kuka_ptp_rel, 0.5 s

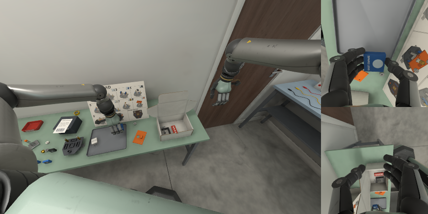R joints 114 17 -132 65 -68 35 -66, 668 -216 265, 0 0 -100, -93 -38 0, 44, tips 0 -32 145, 23 30 147, 0 30 147, -23 30 147. L joints 97 63 -122 106 -64 -4 -18, 463 382 82, 1 0 -100, 86 52 1, 47, tips 0 33 145, 23 -30 146, 0 -32 147, -23 -32 146. Torso joints 845. Base. Camera 134 18 721, 66 13 -74, 20 -98 0

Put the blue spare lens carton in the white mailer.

R: PTP_REL {A1 -0.05, A2 -0.04, A3 -0.01, A4 -0.04, A5 0.02, A6 -0.01, A7 0.01}
R: GRIP(44.2)
L: PTP_REL {A1 1.23, A2 -13.76, A3 5.66, A4 9.75, A5 -4.85, A6 0.64, A7 21.51}
L: GRIP(32.4)
